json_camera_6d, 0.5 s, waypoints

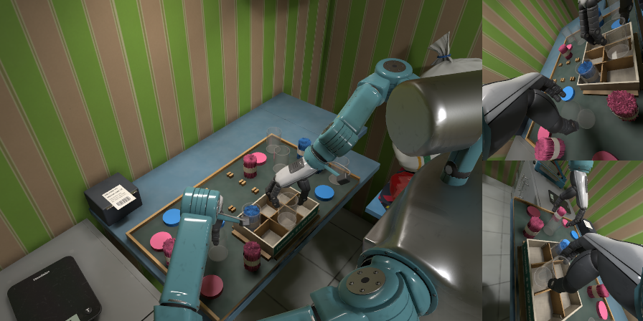R 124 108 955, 2 75 66, -100 4 -1, 46, tips 15 16 124, 21 76 126, 4 76 126. L -62 169 904, 2 77 64, 3 64 -77, 58, tips 15 -11 125, 21 -83 125, 4 -83 125. Base. Camera 824, -2 -77 -64
{"right": {"position": [0.124, 0.108, 0.955], "rotation": [0.035, 0.660, -0.750, -0.999, 0.037, -0.015], "gripper": 0.046, "thumb": [0.015, 0.016, 0.124], "index": [0.021, 0.076, 0.126], "middle": [0.004, 0.076, 0.126]}, "left": {"position": [-0.062, 0.169, 0.904], "rotation": [0.999, -0.039, 0.011, 0.033, 0.638, -0.769], "gripper": 0.058, "thumb": [0.015, -0.011, 0.125], "index": [0.021, -0.083, 0.125], "middle": [0.004, -0.083, 0.125]}, "base": [0.000, 0.000, 0.000]}

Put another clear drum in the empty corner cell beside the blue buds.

{"right": {"position": [0.125, 0.135, 0.978], "rotation": [0.036, 0.661, -0.750, -0.999, 0.037, -0.015], "gripper": 0.031, "thumb": [0.016, 0.028, 0.123], "index": [0.021, 0.070, 0.125], "middle": [0.004, 0.072, 0.124]}, "left": {"position": [-0.061, 0.189, 0.921], "rotation": [0.999, -0.039, 0.012, 0.034, 0.639, -0.769], "gripper": 0.058, "thumb": [0.015, -0.011, 0.125], "index": [0.021, -0.084, 0.125], "middle": [0.004, -0.084, 0.125]}, "base": [0.000, 0.000, 0.000]}
